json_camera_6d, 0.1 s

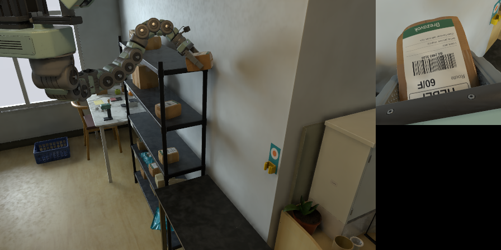R 76 -325 1413, 73 66 16, -25 47 -85, 89. Base. Camera 1145, -1 -90 -44
{"arm": {"position": [0.076, -0.325, 1.413], "rotation": [0.637, -0.581, -0.507, -0.245, 0.471, -0.847], "gripper": 0.089}, "base": [0.000, 0.000, 0.000]}

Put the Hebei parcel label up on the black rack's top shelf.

{"arm": {"position": [0.057, -0.371, 1.441], "rotation": [0.623, -0.642, -0.446, -0.128, 0.480, -0.868], "gripper": 0.084}, "base": [0.000, 0.000, 0.000]}
